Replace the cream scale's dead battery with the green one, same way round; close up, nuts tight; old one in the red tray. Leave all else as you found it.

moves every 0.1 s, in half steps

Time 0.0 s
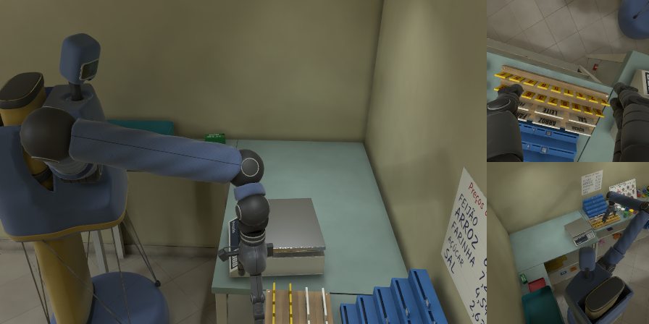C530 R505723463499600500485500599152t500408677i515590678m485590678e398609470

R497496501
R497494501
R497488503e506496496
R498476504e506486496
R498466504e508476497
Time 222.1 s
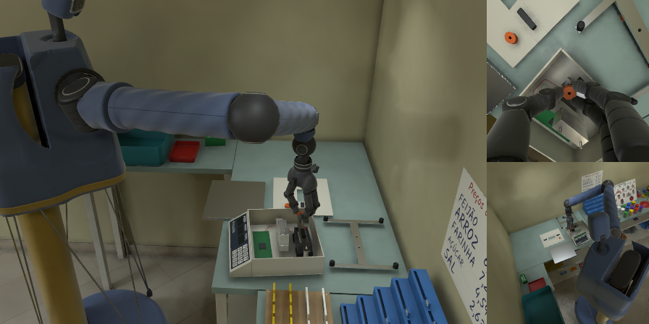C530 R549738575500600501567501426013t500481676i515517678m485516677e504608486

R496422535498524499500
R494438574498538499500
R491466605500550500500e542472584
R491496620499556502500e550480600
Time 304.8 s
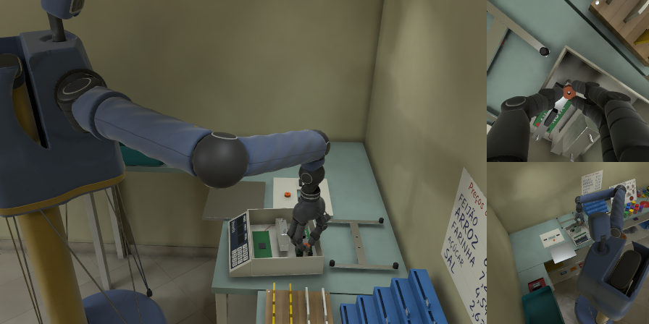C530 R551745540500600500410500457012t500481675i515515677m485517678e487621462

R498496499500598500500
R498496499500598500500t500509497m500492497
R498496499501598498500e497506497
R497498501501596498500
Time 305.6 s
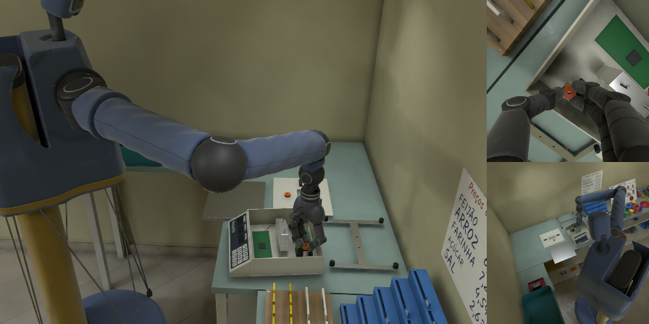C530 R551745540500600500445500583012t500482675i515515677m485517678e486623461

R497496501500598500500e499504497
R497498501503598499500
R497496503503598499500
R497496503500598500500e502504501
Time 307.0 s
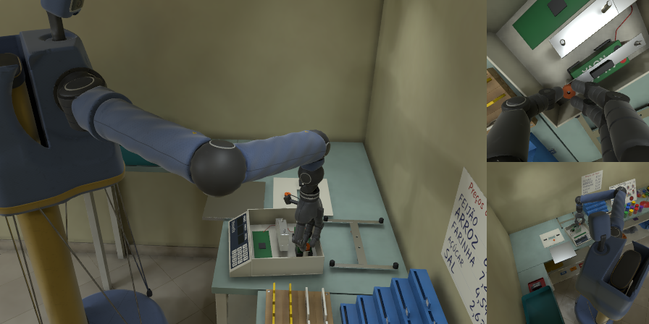C530 R550745540500600500561500579012t500481676i515515677m485515677e486625460

R497496501500492500500t500498500i500502500m500502500
R497492501500484500500t500497500i500504500m500503500
R498492499501454498500i500503500m500503500e499492502
R498494499500424500500i500503500
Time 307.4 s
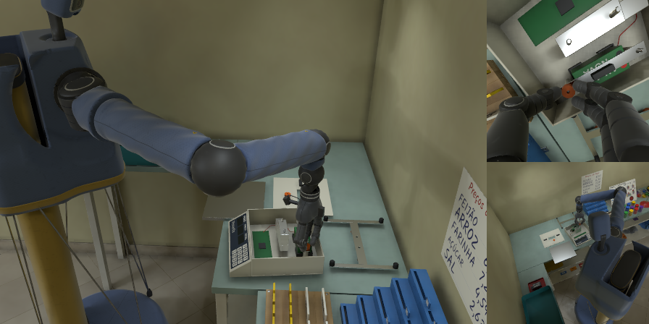C530 R551744540500600500547500588018t500477676i515518677m485518677e486625460

R499494502498408499500i500504500m500503501
R499498502498404499500t500499500m500503501
R499498502500404500500m500503501
R498498499500404500500i500502501e501494503
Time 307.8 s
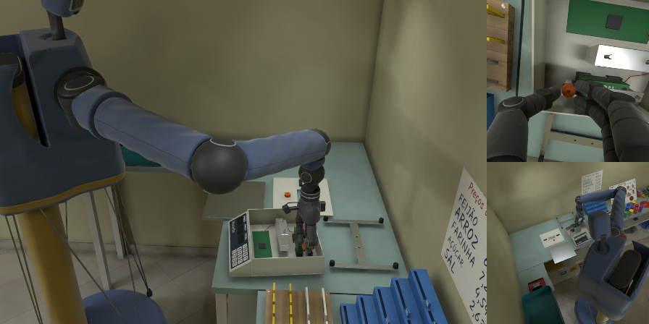C530 R551744540500600500480500598022t500476676i515522677m485521677e486624460

R497496501498404499500m500502501
R499494502498404499500
R499494502500402500500
R499498502500400500500e503494503
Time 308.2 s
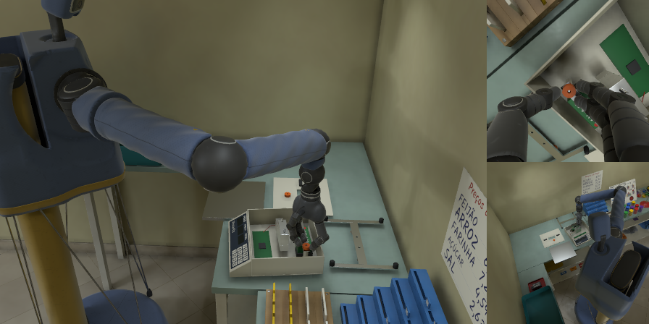C530 R551744540500600500421500561024t500476676i515523678m485523678e486623461

R498498504498400499500
R498496504498400499500
R497496503500400500500e503496503
R497496501500400500500
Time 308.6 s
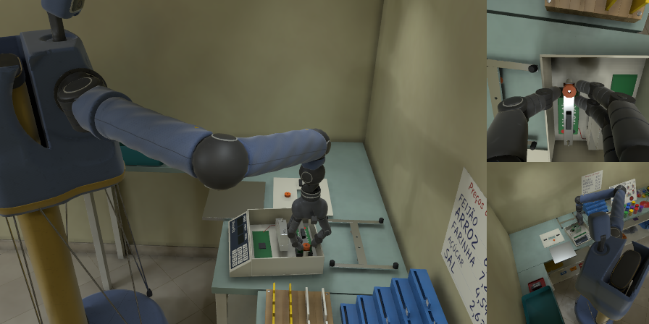C530 R551744540500600500400500492024t500476676i515523678m485523678e487622461

R497496503500400500500
R497498503498400499500e502496501
R497496503499400497500
R497496503500400500500
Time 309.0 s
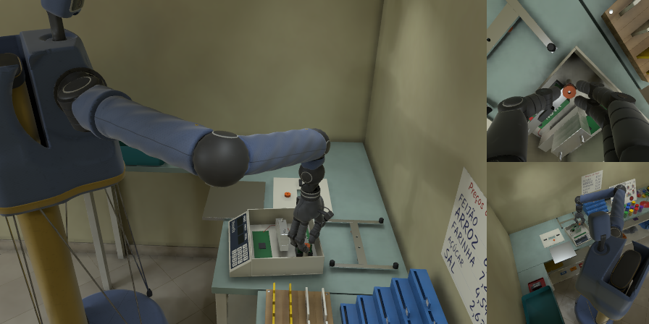C530 R551744540501600500432500427024t500476676i515523678m485523678e487620462

R495496502500402500500e504494506
R497496501500402500500
R497496501500400500500
R496496500498400499500e500496500
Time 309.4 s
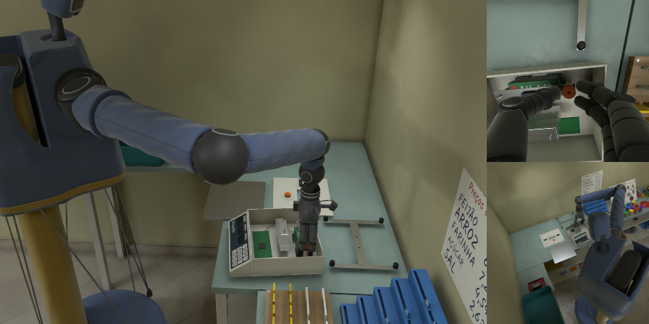C530 R551744541500600500498500400024t500476676i515523678m485523678e487619462

R496498500498400499500
R496500500500400500500
R495502502500420500500e503496503
R496500500500462500500
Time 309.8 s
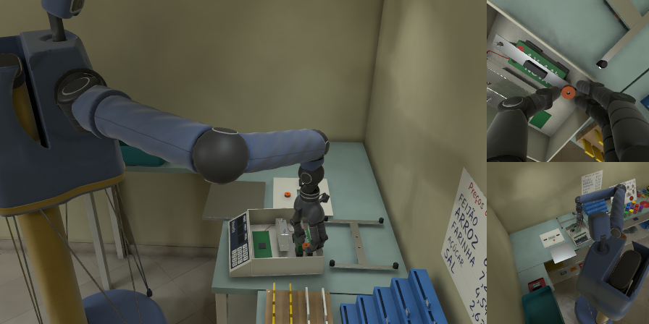C530 R551745540500600500561500421024t500476676i515523678m485523678e487618462

hold
R497496501
hold
Rt500504501i500495500m500494500
R497496501500502500500
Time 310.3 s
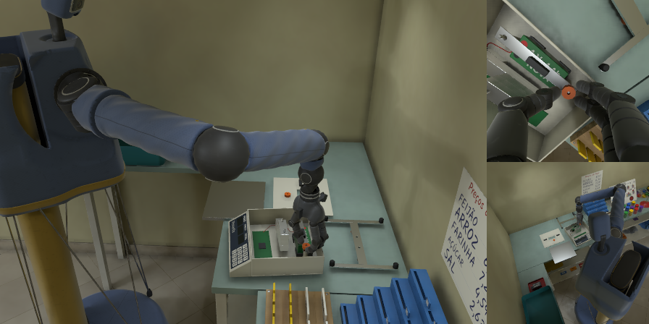C530 R551745540500600500565500424023t500477676i515522678m485522678e487618462

R497496501500506500500t500504501i500495500
R498496499500508500500t500502499i500499499m500499499
R498498499500510500500t500506497i500497498m500495498
R497498501500512500500t500510495i500494497m500493497
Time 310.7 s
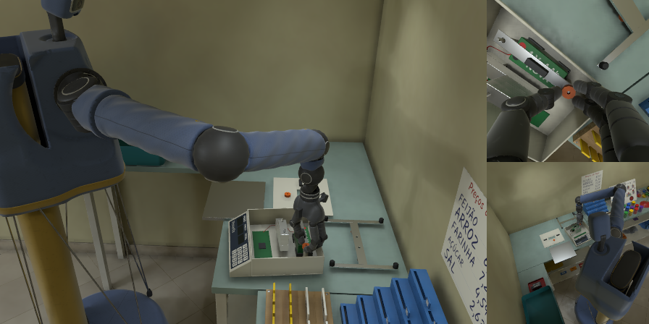C530 R551745540500600500561500420017t500479677i515518677m485518678e487618462

R499496502499518497500t500509496i500495498m500495498
R499496502499524497500t500509496i500495498m500494497
R499496502500542500500t500507497i500497499m500495498
R500498500502570501500t500508497i500497499m500493497
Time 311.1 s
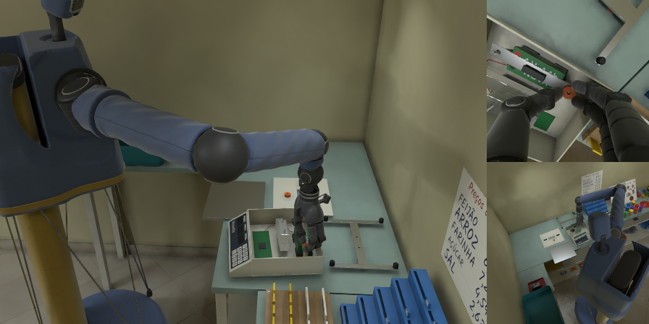C530 R551745541500600500543500410012t500481675i515515676m485517677e487619462

R500498500500590500500e502504501
R498498499500596500500t500504499i500499500m500496499
R499498502500598500500t500501500i500502501m500499500
R498498499500598500500e499506497
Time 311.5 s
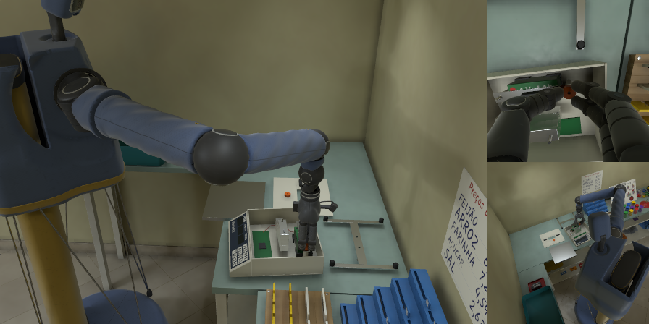C530 R551745541500600500477500403012t500482675i515515676m485517677e487620462

R498498499500596500500m500498500
R498498499500598500500
R498498499500598500500i500499500e499506497
R498498499501598498500
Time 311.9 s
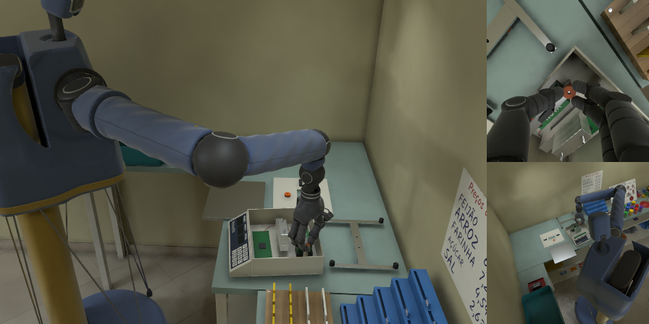C530 R551745540500600500419500442013t500481675i515516677m485517677e487621462

R498498499500596500500m500497499
R498498499500596500500e503506503
R498498499500598500500
R497498501500598500500
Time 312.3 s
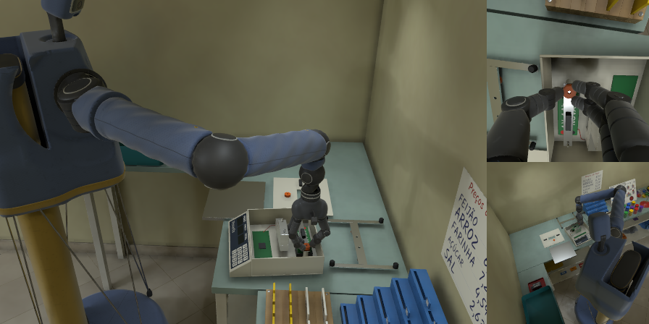C530 R551745540500600500400500509012t500481675i515516677m485517677e487622461

R498498499500596500500e502506501
R498498499501596498500
R496498500501598498500i500499499
R496498500502598501500t500501500i500498499e497506497
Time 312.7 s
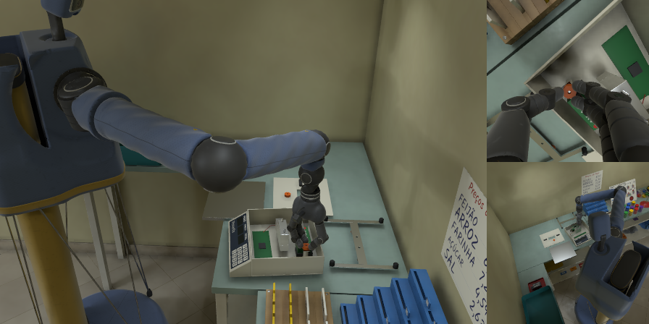C530 R551745540501600500431501572012t500482675i515516677m485517677e486624461

R497498501502596501500
R497498501500596500500m500498500
R496498500500598500500e500504500
R497498501500598500500
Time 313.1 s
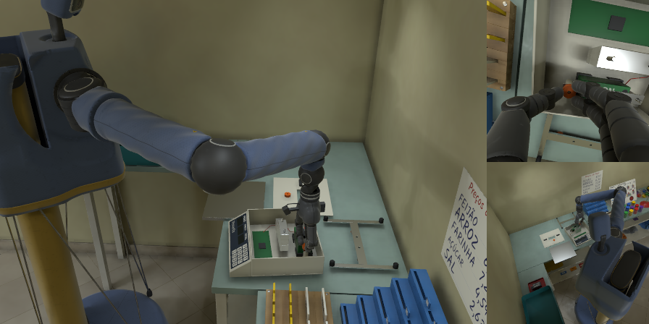C530 R551745540500600500495500600012t500481675i515516676m485516678e486624460

R497498503500596500500
R497498503501598498500
R497498501503576499500
R496498500502538501500t500503499
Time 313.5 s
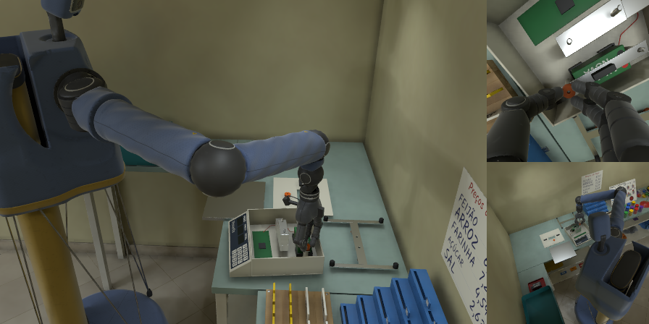C530 R551745540500600500557500582012t500481676i515515676m485516678e486626460

R497498501500510500500e503494503
hold
Rt500502500
hold
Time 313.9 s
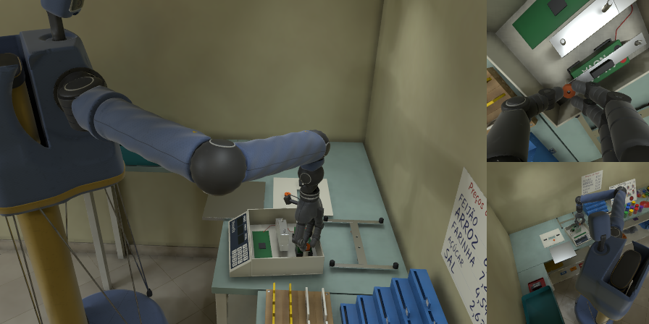C530 R551745540500600500561500579012t500481676i515515676m485516678e486625460

Rt500501500m500499500
Rt500500499i500499500m500499500
Rt500498500i500502500m500502500
Rt500497500i500503500m500503500
Rt500496500i500505500m500505500
R497496501t500496500i500505500m500505500
Rt500498500i500504500m500503500
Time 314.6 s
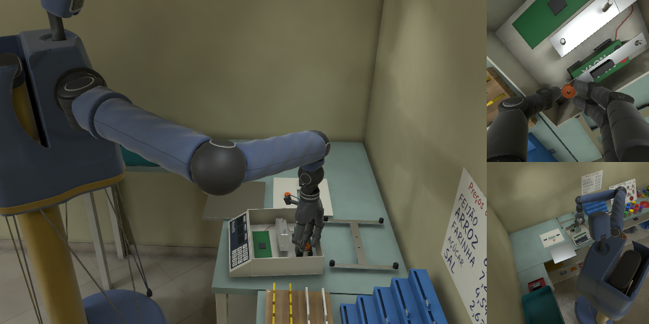C530 R551745540500600500561500579021t500476676i515519676m485520678e486625460

Rt500499500i500503501m500504500
Rt500499500i500503501
Ri500503501m500503500
R497484501t500498501
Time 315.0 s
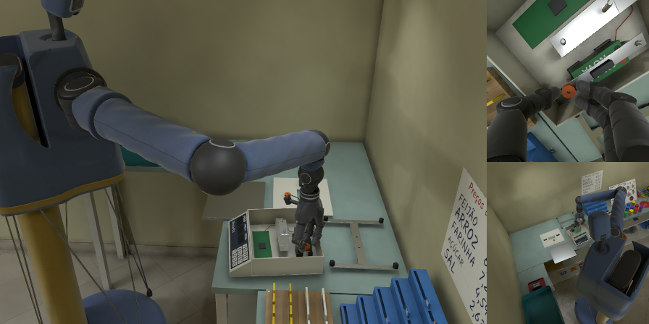C530 R551745540500600500561500579026t500475676i515523677m485524678e486625460

R497462501500496500500i500502501
R496436509500488500500
R495414522500476500500
R495416550498458499500
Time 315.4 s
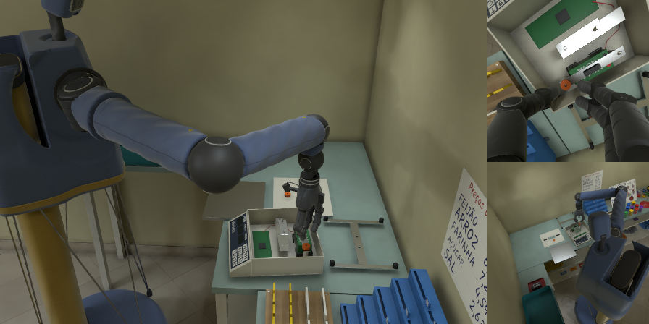C530 R550731543501600500550499587029t500473677i515525678m485525678e485622459

R495442587497438501500e546470549
R494470618497424501500e564468569
R494488628499420502500e570462585
R491496629499418502500e568452593
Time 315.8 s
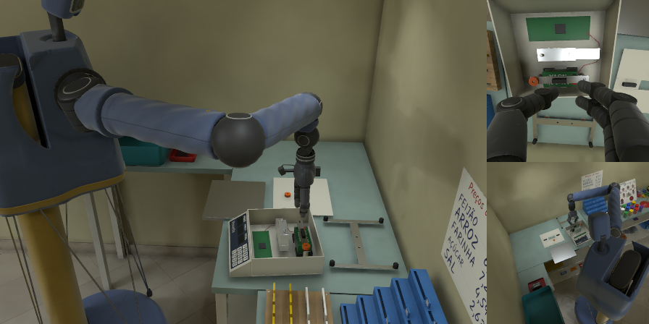C530 R549726567500600500497500600029t500473677i515525678m485525678e496615473

R492496628500420500500e565462596
R492496628501420498500e560472598
R492496628501420498500
R492506628500420500500
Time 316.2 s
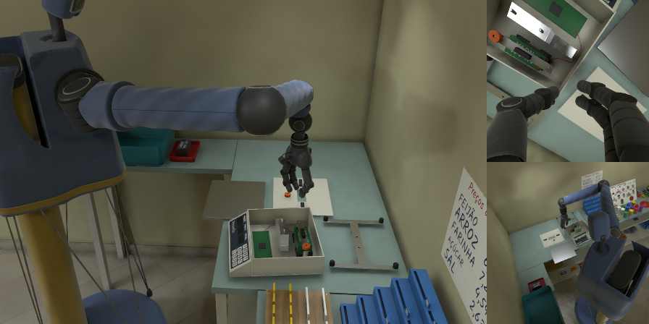C530 R548726594501600499441501581029t500473677i515525678m485525678e509607495

R493520626502422501500
R494536619502426501500e546504605
R493548611501432498500e540508603
R492552599501440498500e534520596
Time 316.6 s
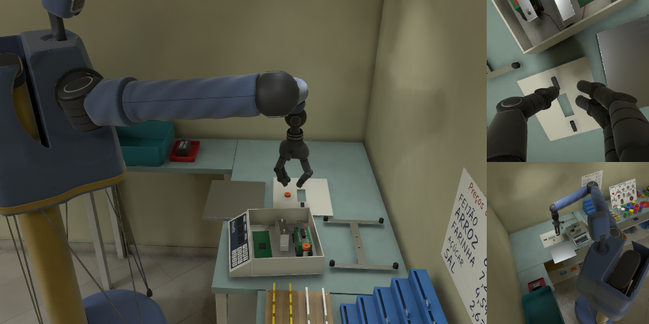C530 R546735618500600499408501540029t500473677i515525678m485525678e519607519

R493552586501448498500
R494548574503454499500e521538566
R495540561503460499500e516536557
R497534547500466500500
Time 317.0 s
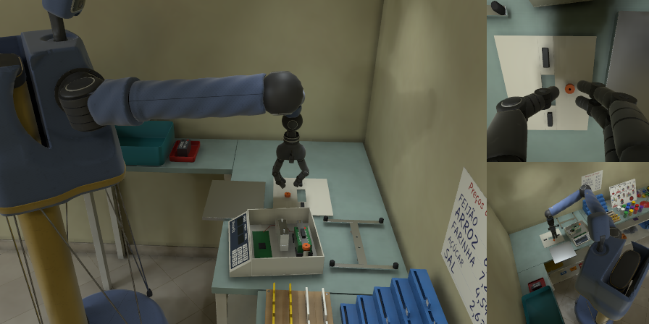C530 R545745633500600499400500508029t500473677i515525678m485525678e524613536

R497528531501470498500
R497520516501480498500
R496508505503490499500
hold
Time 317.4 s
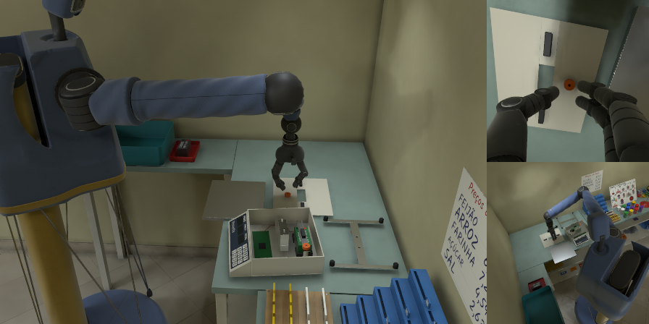C530 R545749636500600500400500496029t500473677i515525678m485525678e525615541

R496496498500500500500
R497496501
hold
R497506501
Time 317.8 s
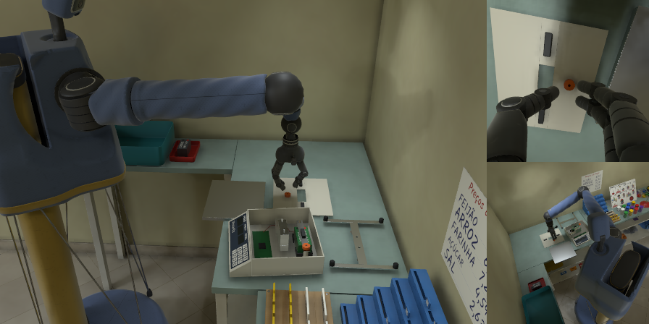C530 R545749636500600500400500496029t500473677i515525678m485525678e525615541

R496522500
R496534500
R497536501
R499528502
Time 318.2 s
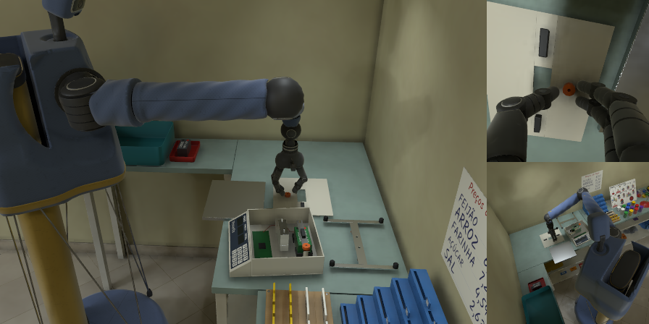C530 R545756636500600500400500496029t500473677i515525678m485525678e526619542

R497522501
R498512499
hold
R497498501
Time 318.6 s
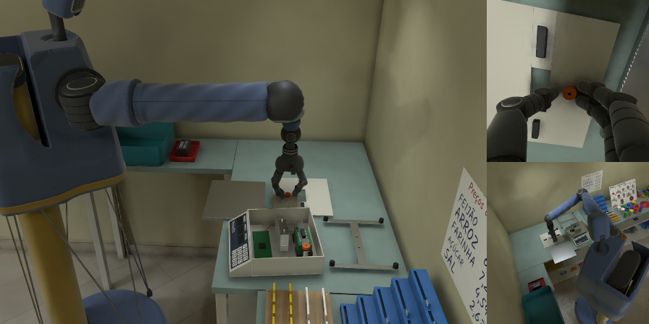C530 R545759636500600500400500496029t500473677i515525678m485525678e526621542

hold
hold
Rt500505500i500495500m500496500
hold
Rt500505500i500495500m500496500
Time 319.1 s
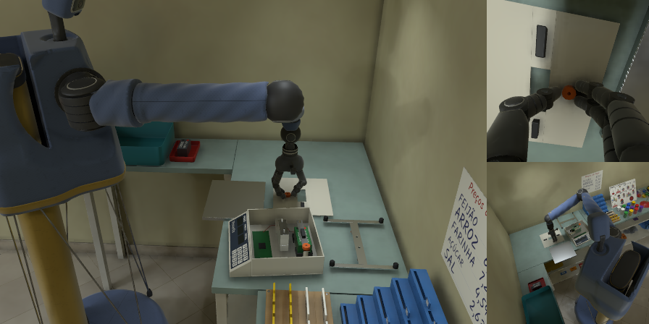C530 R545759636500600500400500496021t500478677i515521678m485522678e526621542

Rt500505500i500495500m500496500
Rt500501500i500499500m500499500
Rt500504498i500497499m500497499
Rt500508497i500494498m500494498
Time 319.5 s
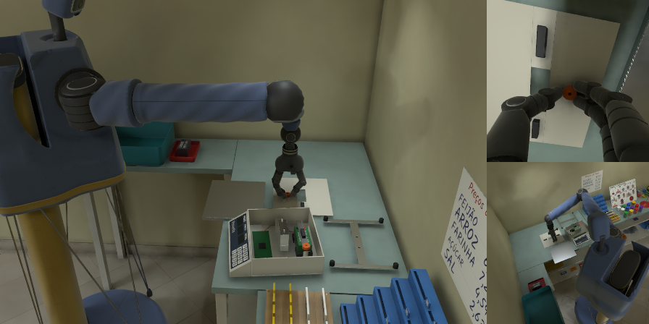C530 R545759636500600500400500496016t500480676i515518678m485520678e526621542

Rt500511496i500492497m500492497
R497486501500498500500m500492497e500492500
R497468501500494500500t500510496i500493497m500491497e498478499
R498444495500484500500i500494498
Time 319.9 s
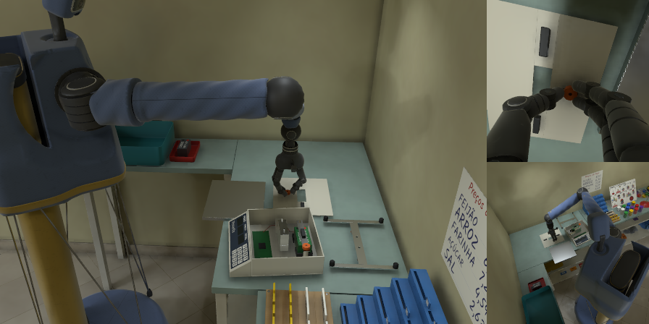C530 R545755636500600500400500492013t500483676i515516677m485519677e526618542

R498424480500468500500m500491497
R500412456498448499500t500509497
R500422430498426499500e479438434
R502430411498412499500e473440423
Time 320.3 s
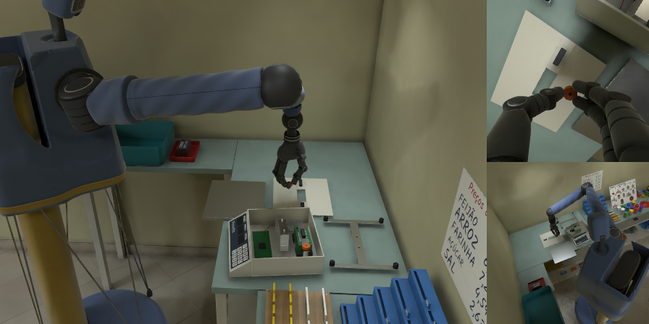C530 R546739625501600500413501451013t500483676i515516677m485519677e522607532

R502434407499410502500e469450417
R501440409497412501500e466458418
R504452412497414501500e467466426
R502464416497414501500e467474431
